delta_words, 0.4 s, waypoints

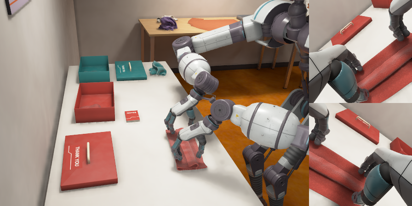R 139 742 1139, 3 100 1, -99 3 -15, 58, tips 21 19 153, 30 97 155, 6 97 154. L 159 742 949, 3 100 0, 100 -3 0, 57, tips 21 -19 153, 30 -97 155, 6 -97 155. Base. Camera 789, 1 47 88, 100 -2 0

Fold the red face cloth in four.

R left 8 near 1 tipright 2 close 11t500506500i500494500m500495500 L left 8 up 1 tipright 1 close 8t501497500i500504500m500503500 B500500500
